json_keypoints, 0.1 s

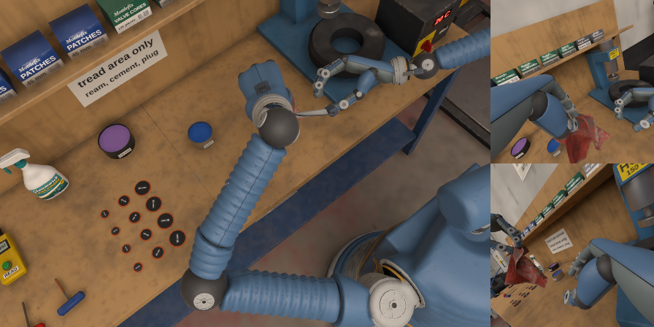R 577 -26 1027, 0 91 -40, 97 11 24, 46, tips 26 39 198, 37 110 200, 8 110 200, -22 112 194. L 580 183 1220, 20 -24 -95, -93 25 -26, 0, tips 28 -61 196, 37 -86 200, 7 -85 199, -22 -81 194. Camera 55 566 2170, 40 -19 -90, -60 -80 -9
{"right": {"points": [577.4, -136.2, 1075.0, 545.2, -30.0, 1018.7, 608.5, -22.8, 1034.3], "thumb": [26.1, 38.8, 198.5], "index": [36.5, 110.5, 200.2], "middle": [7.5, 110.1, 199.6], "ring": [-22.1, 111.5, 193.8]}, "left": {"points": [555.4, 211.2, 1333.9, 570.7, 185.2, 1217.4, 589.3, 180.1, 1222.6], "thumb": [28.1, -60.8, 196.3], "index": [36.9, -86.0, 199.8], "middle": [7.0, -85.1, 199.4], "ring": [-21.9, -80.9, 194.1]}}

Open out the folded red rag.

{"right": {"points": [575.2, -125.6, 1072.4, 544.2, -14.8, 1025.3, 607.4, -9.9, 1040.2], "thumb": [26.0, 38.8, 198.5], "middle": [7.5, 110.0, 199.6], "ring": [-22.2, 111.7, 193.8]}, "left": {"points": [555.6, 212.7, 1347.5, 569.6, 186.1, 1230.9, 588.0, 180.2, 1236.1], "thumb": [29.2, -80.8, 189.3], "index": [36.1, -71.0, 193.8], "middle": [8.0, -78.4, 196.1], "ring": [-21.9, -80.8, 194.1]}}
